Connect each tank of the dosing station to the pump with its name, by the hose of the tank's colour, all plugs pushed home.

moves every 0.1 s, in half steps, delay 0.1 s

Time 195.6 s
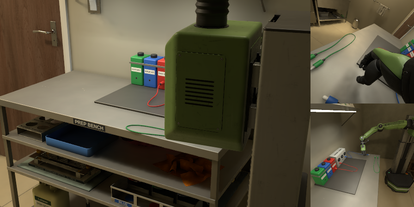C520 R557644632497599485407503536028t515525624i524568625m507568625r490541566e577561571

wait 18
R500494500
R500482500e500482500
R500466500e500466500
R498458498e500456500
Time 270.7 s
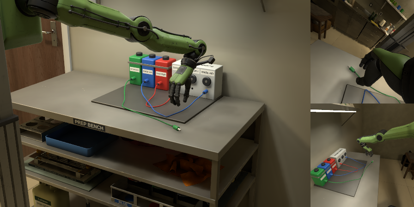C520 R530634628499600498433498426036t515522624i524572625m506572625r490540566e488561617

hold
R484514501496500501500
R467530503493502505500
R455540503491502507500
R453538502489502504500
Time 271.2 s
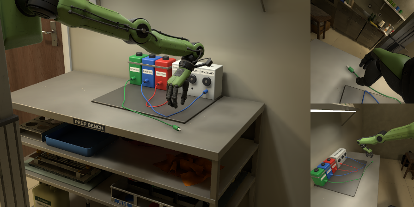C520 R527638628497600496432495427036t515522624i524572625m506572625r490540566e487563618

R457534501489500504500
R468526499493500503500
R482514499495500503500
hold
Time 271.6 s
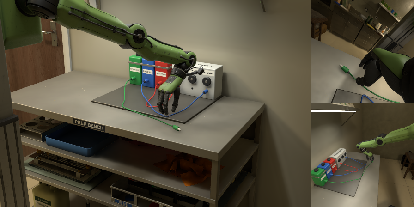C520 R518645628494599489432488428036t515522624i524572625m506572625r490540566e483568619

hold
hold
R517510483499500492500t500502500i500498500m500499500
R532520465501500484500t501511498i499494499m500495499r500500498
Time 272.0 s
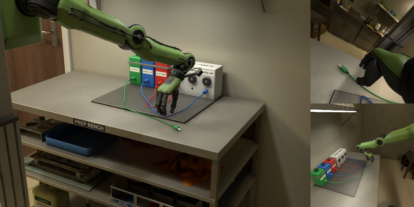C520 R517645628494599488432487428036t515522624i524572625m506572625r490540566e483569619

R534538455501500480500t500504500i500498500m500498500r499500500
R525546457501498480500t501512498i499494499m500494499r500500498
R515548470503498484500t499495501i500503500m500502500r500500501
R508538487504498488500t499494501
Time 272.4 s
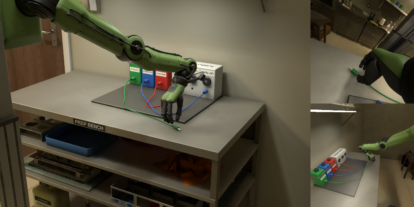C520 R524651621505599489431495428026t516528623i523568625m506569625r490540565e481579611

R503522496i501504501m500503501
hold
hold
Rm500501501
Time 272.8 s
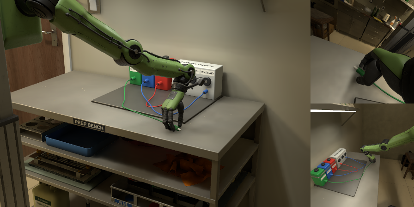C520 R525657618511599490432501427032t515523624i524571625m507570624r490540566e480581609

Rt500505500i500495500m500498501
Ri500494500m500497501
Rt500505500i500494500m500496501
Rt500504500i500494500m500496500
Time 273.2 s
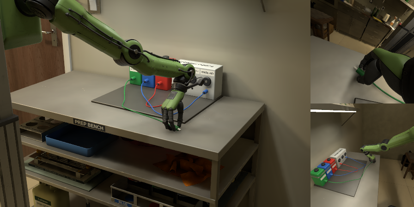C520 R525657618511599490432500427025t515527624i524566626m507568625r490540566e480581609

R502504502t500504500i500494500m500495500
Rt500504500i500494499m500496500
Rt500504500i500493500m500496501
Rt500499500i499499500m500496501
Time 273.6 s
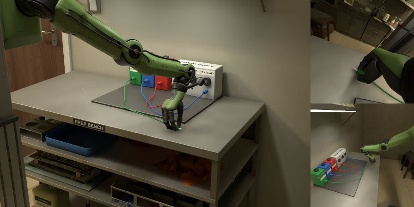C520 R525657618511599490432501427016t515530625i524560626m507563625r490540566e480581609

Rm500496501
Ri499500499m500495500
Rm500495500
hold
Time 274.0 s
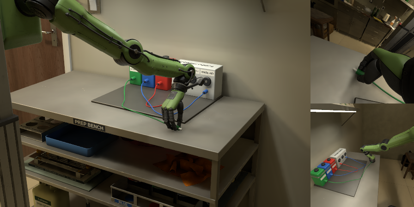C520 R525657618511599490432501427015t514529625i523560626m507558625r490540566e480581609

Rt501508498i500496499m499499500
Rt502521494i499490497m499495497r500500498
Rt503531488i498486494m499490494r500500497
Rt504531487i497485494m499487493
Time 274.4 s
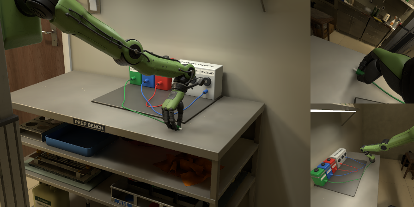C520 R525657618511599491432501427012t515531624i524559625m506557624r490540565e480581609

Ri497484494r500500497
Rm499486494r500500497
Rt504529488
Rr500500497
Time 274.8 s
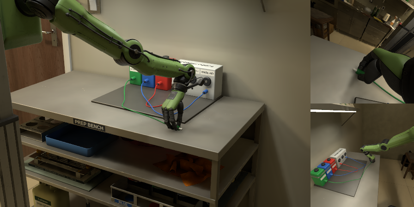C520 R525657618511599491432501427011t514532624i525558625m507558624r490540561e480581609

hold
R500498500
R502474500497502504500m498486493r500501498
R508450501495502507500t505526489i496487494m498487493
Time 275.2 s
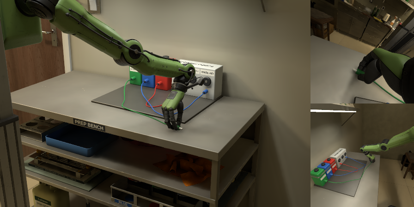C520 R525657618511599490432500427011t514532624i525557625m507558625r490540559e480581609

R531446507504494499500t504521493i497489496m498489495r500501498
R553462511514484488500r500501499
R561470510519476483500r500501499
R559472510519472481500r500502499
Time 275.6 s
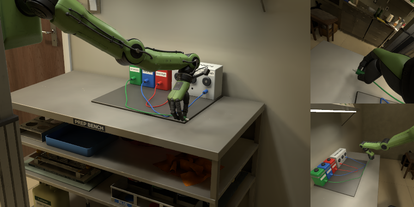C520 R533647620515599496437507423011t514531624i525558626m506558625r490542556e482580607

R549470508517470483500
R536468506513468484500
R526466502511466484500
R518468501509466483500
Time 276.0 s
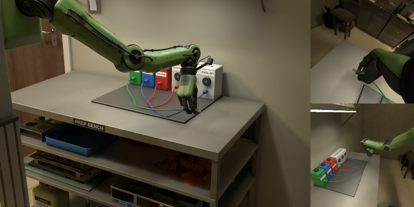C520 R543640622526596512458522412011t514531624i525558625m506557625r490544556e481584600

R509470497507466485500
R503470496505466485500
R495468495503464484500
R490464496503464484500
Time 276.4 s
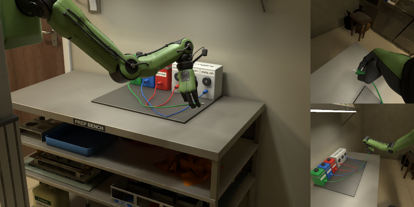C520 R545634622532592523484530406011t514531624i525558625m506557625r490544556e478590590

R487462496501466484500
R483460495501466484500
R477460494499466484500t505522492i497489495m500490495
R475458494499466482500
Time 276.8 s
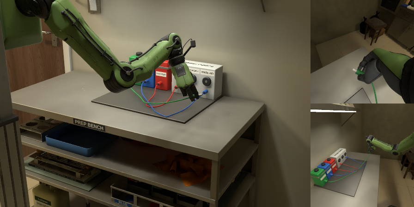C520 R543626622536588531509530405011t514531624i525558625m506557625r490544556e475595579

R472458496497466481500
R470456495497466483500
R468456497495466483500
R466454497495466483500
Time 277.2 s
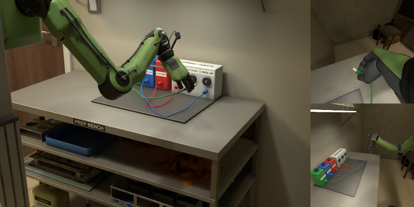C520 R536616621538583540539524411011t515531624i524558625m507557625r490544556e472597567

R466454497495466483500
R466456497495468483500
R468464499494474485500
R474472500496480489500
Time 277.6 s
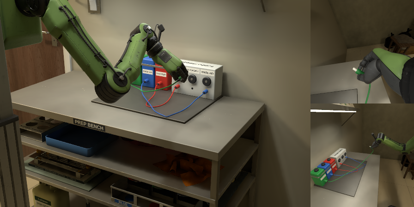C520 R529606620539580545562514423011t516531624i524558625m507557625r490544556e471595556

R486484502497488493500
hold
Rt502522493
hold
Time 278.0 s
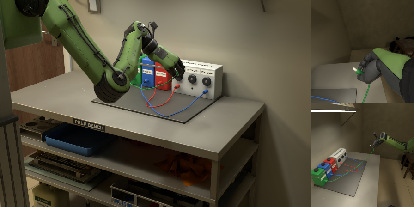C520 R526603620539579547568510427011t516531624i524558625m507557625r490544556e471593551

hold
hold
hold
B500500502
B499500508
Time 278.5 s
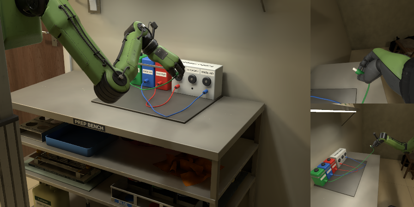C520 R526603620539579547568510427011t515531625i524558625m507557625r490544556e471593551

B497500519
B495500530
B494500540
R498500502 B493500548
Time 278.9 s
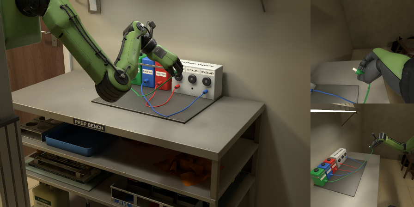C520 R524603626536579549571510431011t515531625i524558625m507557625r490544556e472593555

B492500556
B491499563
R500498502500500500500 B490499570
B489499574
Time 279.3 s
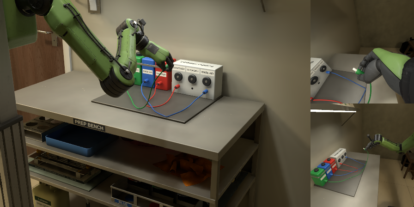C520 R514603647528579554581510443011t515531625i524558625m507557625r490544556e474594568

R498500502 B489499578
B488499581
B488499583
B488499583
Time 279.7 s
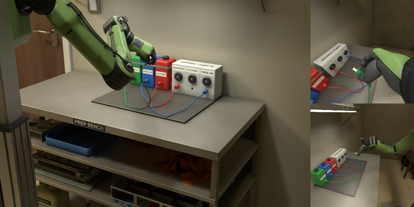C520 R495603673515579559592510463011t515531625i524558625m507557625r490544556e473594587

B488499582
B488499580
B489499576
B490499571
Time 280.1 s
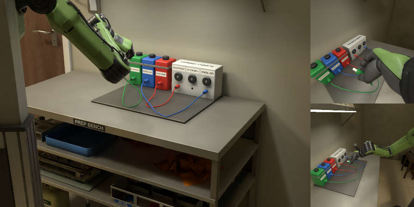C520 R468603695500580561599510486011t515531625i524558625m507557625r490544556e468594606

B491499565
R500500500 B491499559
B492499551
B494499543
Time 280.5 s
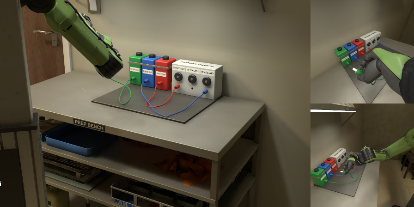C520 R443603707488580559599510506011t515531625i524558625m507557625r490544556e460594621

B496499533
R500500500 B497500524
B498500513
R502500498 B498500503
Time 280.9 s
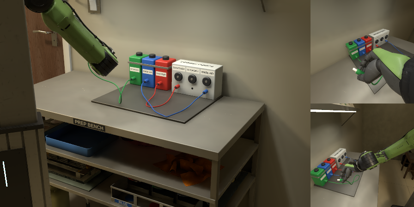C520 R429603712482579558598510516011t515531625i524558625m507557625r490544556e455594627

B494500490
B486500475
B476500459
R503496492t502522492i498489496 B469501445
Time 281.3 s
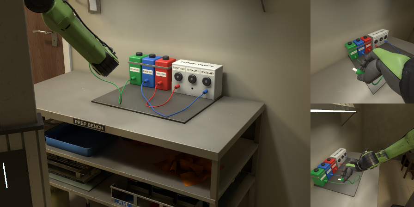C520 R433604709484580558599510514011t515531625i524558625m507557625r490544556e458593623

R504496490 B463502433
R503498494500500500500 B459503426
B456503424
B456503423
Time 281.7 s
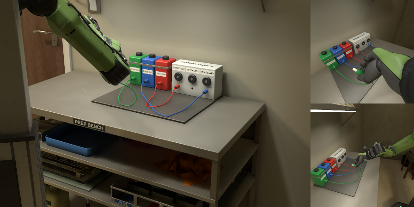C520 R457603685493580560600510499011t515531624i524558625m507557625r490544556e470593593

B457503425
B459503429
B464503437
R498500502 B470502448
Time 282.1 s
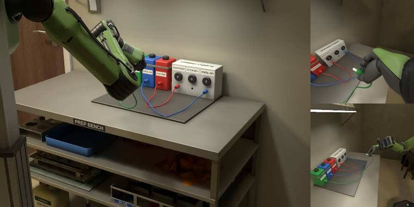C520 R488603641508580560596510475011t515531624i524558625m507557625r490544556e478593553

B478501463
B486501478
R499500506
R499500506 B507501502
